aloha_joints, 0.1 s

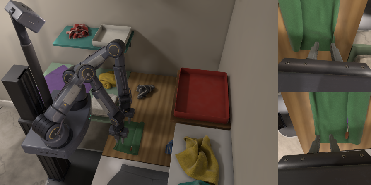R joints -63 79 -47 108 -114 -35 71, 379 -14 801, 0 -1 -100, 100 -6 0, 25. L joints -3 54 0 116 -63 23 -29, 388 148 801, 0 0 -100, -100 6 0, 32. Torso joints 568. Base. Camera 681 -927 2154, -13 70 -70, 99 16 -2
[-0.055, 0.939, 0.006, 2.030, -1.100, 0.405, -0.500, 0.29, -1.098, 1.384, -0.822, 1.892, -1.986, -0.610, 1.244, 0.23, 0.568, 0.000, 0.000, 0.000]

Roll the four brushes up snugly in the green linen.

[-0.041, 0.948, 0.076, 1.957, -1.028, 0.489, -0.564, 0.45, -1.104, 1.407, -0.868, 1.803, -2.043, -0.687, 1.325, 0.44, 0.568, 0.000, 0.000, 0.000]
